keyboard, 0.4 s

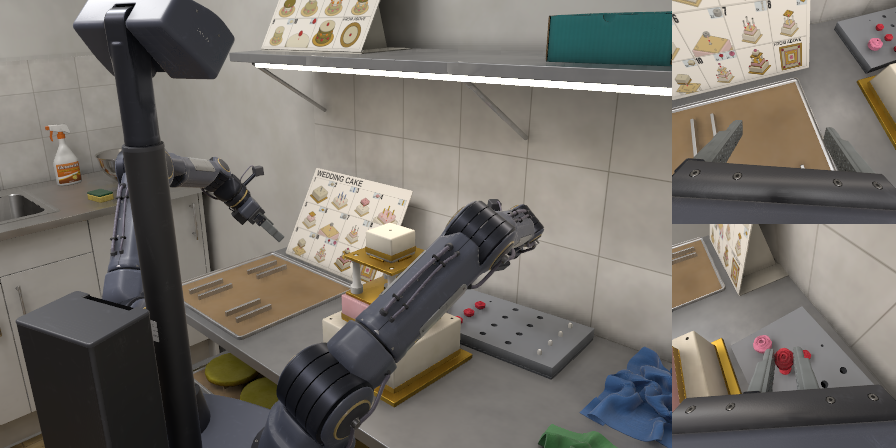R 315 573 1315, -22 68 70, 95 -1 30, 22. L -186 544 1524, 60 77 22, 35 0 -94, 100. Base. Camera 749, -1 33 94, 100 3 0

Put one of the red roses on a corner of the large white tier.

R> a37 r10 s60 q16 x4
